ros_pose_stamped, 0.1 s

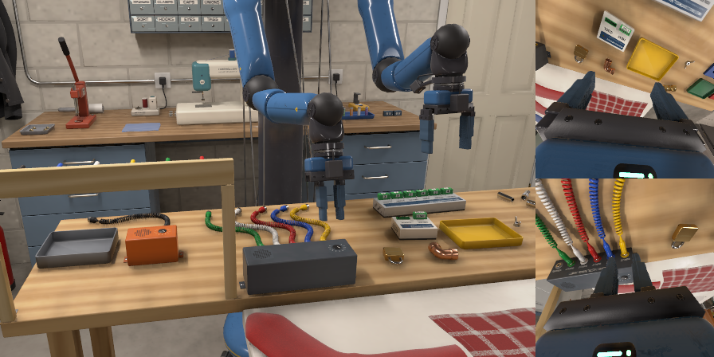R 629 -171 100, 33 -5 -94, 16 99 0, 27. L 628 109 226, 14 0 -99, 0 100 0, 94. Base. Camera 1419 -595 498, -89 31 -34, 33 94 0
right_pose: {position: {x: 0.6288, y: -0.1711, z: 0.0998}, orientation: {x: 0.079, y: 0.982, z: -0.014, w: 0.170}}
right_gripper: {position: 0.0265}
left_pose: {position: {x: 0.6278, y: 0.1092, z: 0.2265}, orientation: {x: 0.000, y: 0.998, z: 0.001, w: 0.071}}
left_gripper: {position: 0.0940}
base: {forward: 0.0000, left: 0.0000, turn_left: 0.000}

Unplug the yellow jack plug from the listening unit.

right_pose: {position: {x: 0.6329, y: -0.1734, z: 0.0844}, orientation: {x: 0.079, y: 0.982, z: -0.014, w: 0.170}}
left_pose: {position: {x: 0.6276, y: 0.1091, z: 0.2265}, orientation: {x: 0.000, y: 0.998, z: 0.001, w: 0.071}}
base: {forward: 0.0000, left: -0.0002, turn_left: 0.000}
